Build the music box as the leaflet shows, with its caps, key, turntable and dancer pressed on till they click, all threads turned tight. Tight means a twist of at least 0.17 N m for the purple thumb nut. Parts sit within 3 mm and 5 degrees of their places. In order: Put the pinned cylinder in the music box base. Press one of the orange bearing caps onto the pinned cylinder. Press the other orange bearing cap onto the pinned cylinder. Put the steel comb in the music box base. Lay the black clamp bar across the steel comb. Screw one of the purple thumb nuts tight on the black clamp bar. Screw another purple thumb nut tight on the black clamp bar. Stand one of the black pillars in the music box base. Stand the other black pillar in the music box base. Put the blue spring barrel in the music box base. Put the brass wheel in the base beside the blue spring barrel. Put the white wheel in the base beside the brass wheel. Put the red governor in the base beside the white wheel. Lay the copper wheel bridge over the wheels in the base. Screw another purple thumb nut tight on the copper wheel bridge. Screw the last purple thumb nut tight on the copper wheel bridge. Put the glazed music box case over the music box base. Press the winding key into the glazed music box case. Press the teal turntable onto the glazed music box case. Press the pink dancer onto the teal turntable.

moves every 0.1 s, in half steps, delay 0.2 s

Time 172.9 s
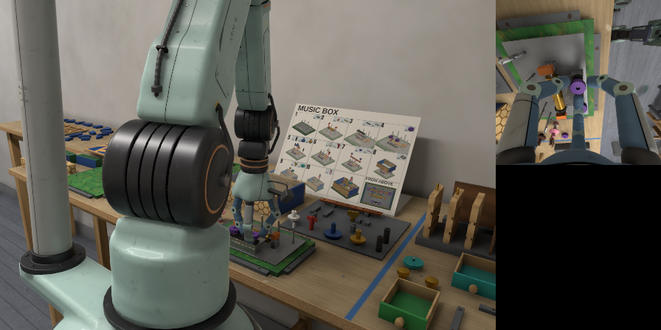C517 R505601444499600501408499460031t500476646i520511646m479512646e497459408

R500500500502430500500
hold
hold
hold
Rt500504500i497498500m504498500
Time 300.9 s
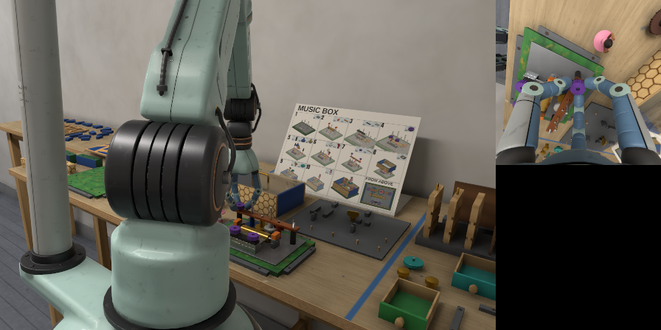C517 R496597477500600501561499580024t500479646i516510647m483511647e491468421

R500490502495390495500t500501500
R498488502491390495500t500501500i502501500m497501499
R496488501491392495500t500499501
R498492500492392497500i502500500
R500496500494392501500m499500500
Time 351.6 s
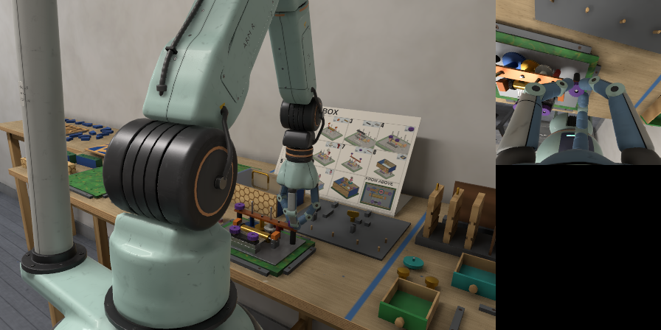C517 R530597454500600501559501420015t500483645i511504644m490516645e507463409

Rt500507497i492499497m507488495
Rt500499500i501499500m499500500
Rt500497500i502500500m497501500
Rt500496500i502502499m495501500
hold
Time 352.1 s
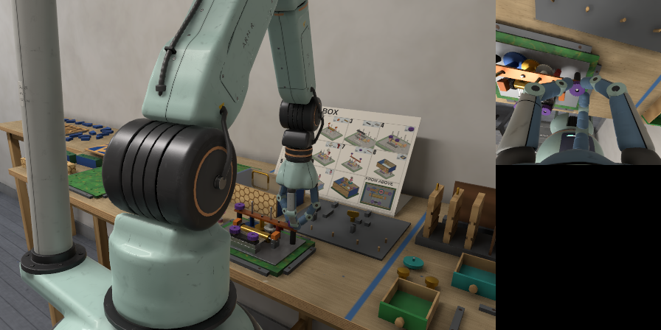C517 R529597453500600501559501419020t500481646i515504645m491518646e507463409

hold
Rt500501500
R500500500500494500500i497501499
R500500500500464500500
R500500500500428500500i497501499
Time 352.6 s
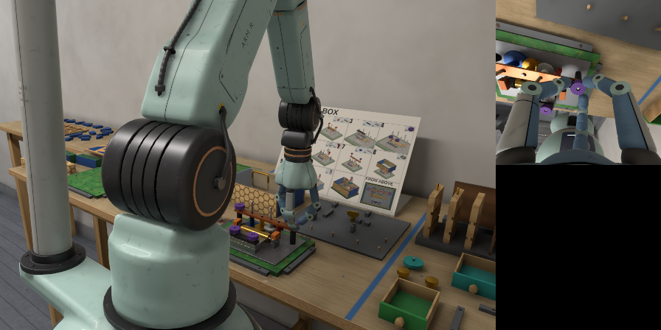C517 R529597453500600501559501419025t500479646i518506645m486518646e507463409

R500498498500408500500
R500498500500406500500
R500500500500404500500
R500504500500408500500i498498499
R500502498500440500500t500500499
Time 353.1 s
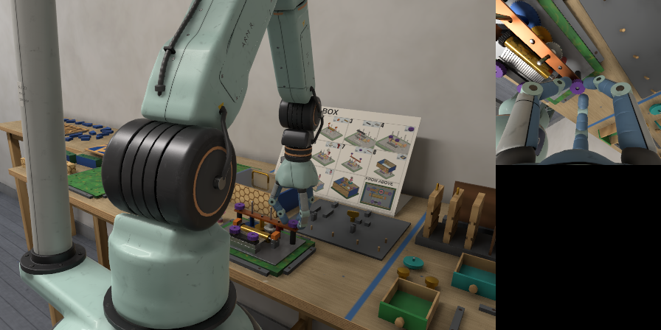C517 R529597453500600501599500486025t500479646i516508645m486518646e507463409

R498500500500478500500i498497499
R498500500t500501499
Ri498496499
Rt500501501i502501501m498491501
Rt500501502i503502502m499491501
Ri503503502m500492501
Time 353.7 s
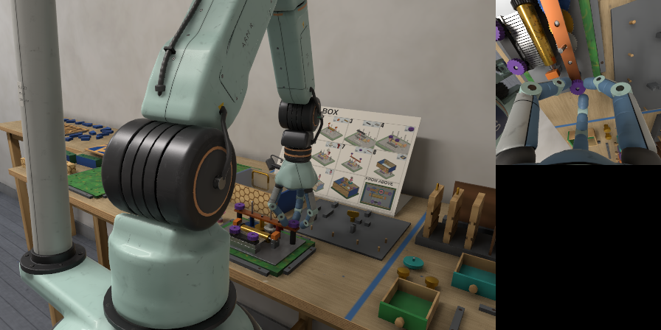C517 R529597453500600501599500513025t500479645i516508645m486518646e507463409

Rt500503501m503495500
Rt500505500m499499500
Rt500504498i495497498m505496497
Rt500512493i484491491m516489490
Rt500516491i479488488m522486486
R502500500500504500500t500513494i485491492m518488489
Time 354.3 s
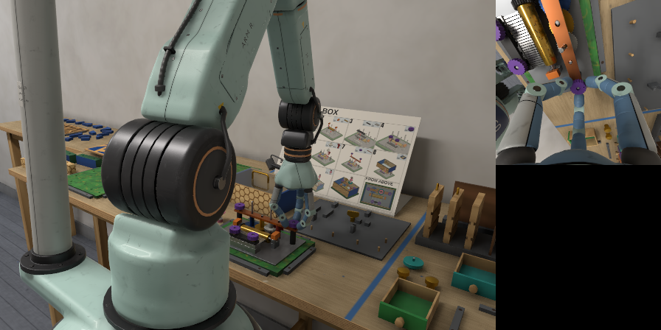C517 R529597453500600501599500513023t500481647i518510647m484511647e507463409

R500500500500536500500t500515492i483491490m520487487
R500500500500574500500
R500498500500594500500m518485487
R500498502500594500500t500518491i477494488m518481486
R500500500500562500500t500515493i480497491m515481489
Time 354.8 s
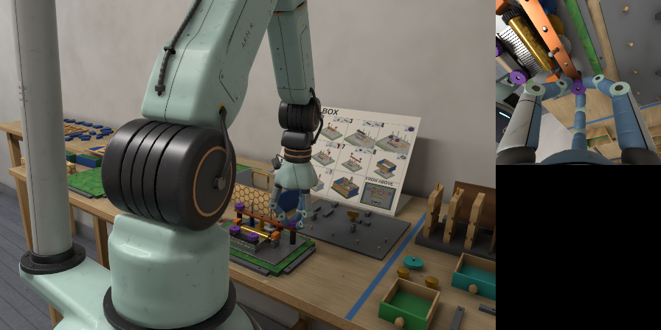C517 R529598453500600501599500486019t500482646i517506645m489512646e507463409

R500498500500524500500t500516492i478498490m514478487
Rt500518490i477499488m516474484
Rt500521489i475498487m519472481
R498498498500504500500t500522488i473498486m520470480
R498498498500532500500i473499486m519470480
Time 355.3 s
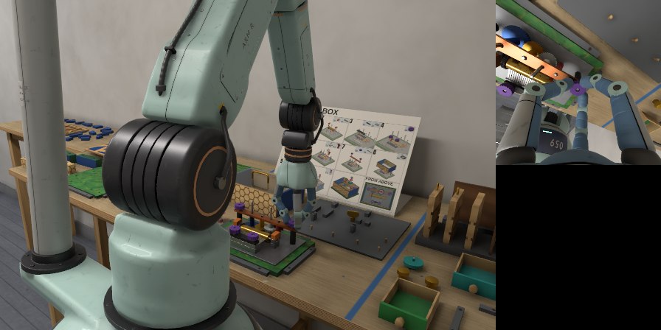C517 R529597453500600501582501443018t500483646i515503644m490515646e507463409

R498498498500562500500i473500486m518469480
R498498498500552500500
R497498496500522500500i474503487m516466479
Ri476505488m516464479
hold
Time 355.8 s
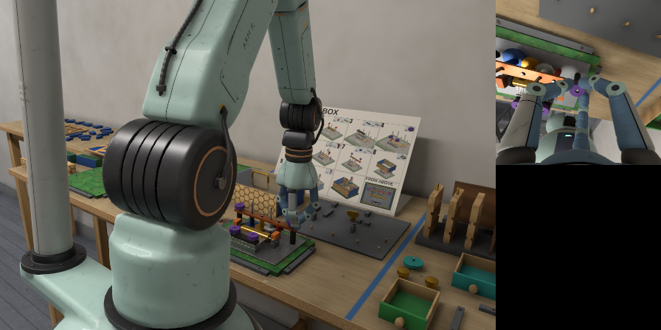C517 R530597454500600501562501421016t500484645i513501643m491517645e507463409

R493500495498504500500t501522487i478503488m515463478
R493500495498534502500
R493500495498564502500
R494498497500554500500t501521488i480498489m514463479
Rt501523487i489490493m511464481
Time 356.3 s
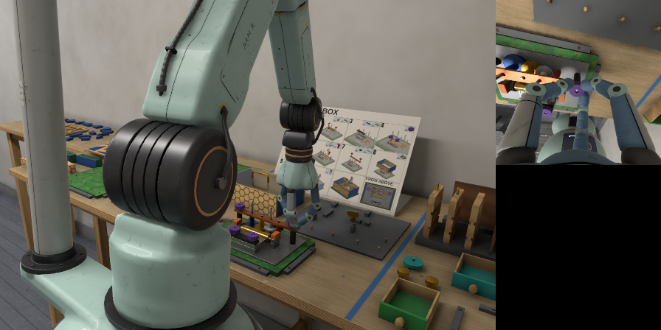C517 R530597453500600501546501411017t500482646i508512643m493516644e507463409

Rt501523487i487479487m507466484
hold
Rt501524487i488485490m507467484
hold
hold
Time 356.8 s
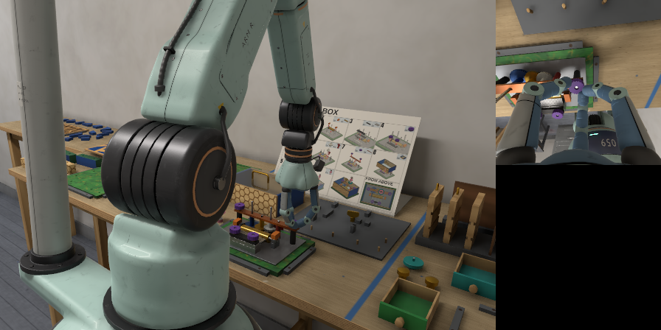C517 R529597452500600501531501405016t500479646i505512642m494512644e507463408

Rt501526486i488486490m507469485
hold
Rt501520490i490490492m507476489
Rt500507498i497496498m504494498
Rt500499500i501500500m499500500
Rt500496500i503501500m497501500
R498502504500500500500t500496500i503501500m496500500
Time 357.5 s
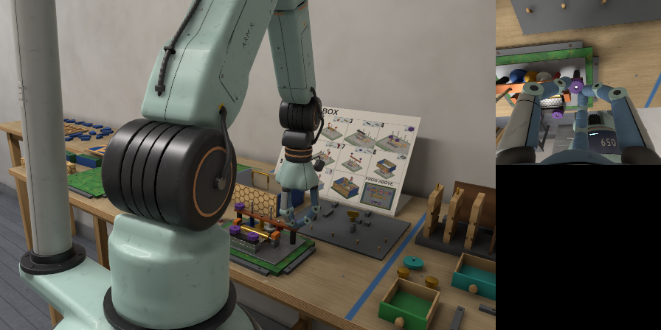C517 R529597452500600501531501405017t500479647i505513642m494513644e507463408

hold
Rt500501500
Rt500501500m498498500
R500500502500494500500i501498500
R500498500500462500500m499497499
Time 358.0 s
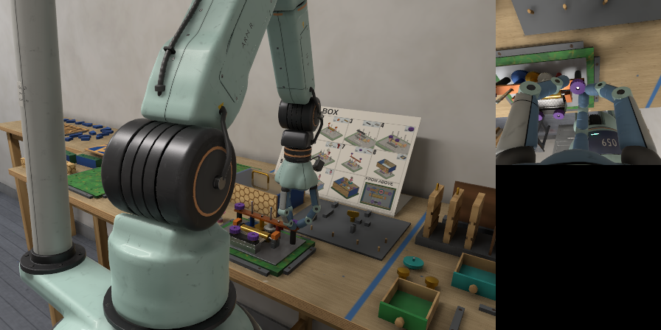C517 R529597453500600501530501405024t500476647i508516642m490516645e507463409

R500496500500426500500
R500496500500408500500i501498500
R500498502500406500500i500498499
R500500500500408500500m502499500
R500502500500406500500
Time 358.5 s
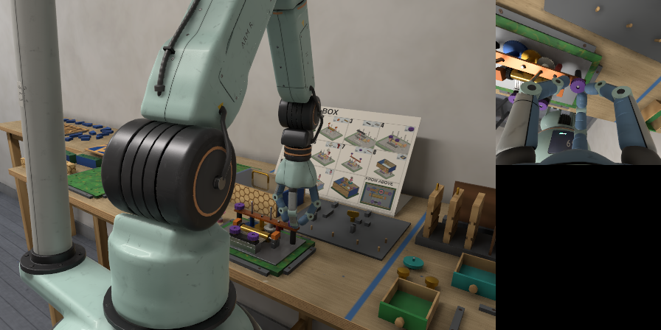C517 R529596453500600501581500441023t500476647i509515642m488513644e507462408

R500504500500408500500m503500499
R500504502500412500500
R500504502500446502500i501499501
R500502500500480502500i501498501
hold
